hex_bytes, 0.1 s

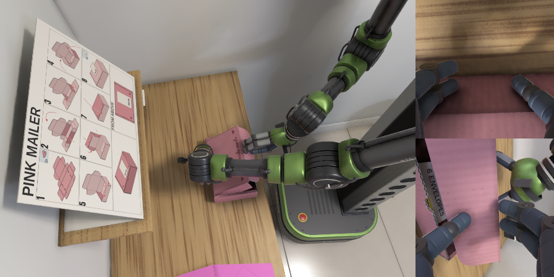R 94 987 423, -83 54 -11, -54 -84 -8, 31, tips 0 -24 145, 12 24 147, -12 24 147. L -64 1100 395, 1 100 0, 0 0 100, 60, tips 0 39 145, 12 -38 146, -12 -37 146. Base. Camera 1966, -5 90 43, 100 5 0

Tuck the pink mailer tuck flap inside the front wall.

8077E78517E180A7E4BD68007EF807800800800800800800800800800800800800855800800800800800800800800800800800800
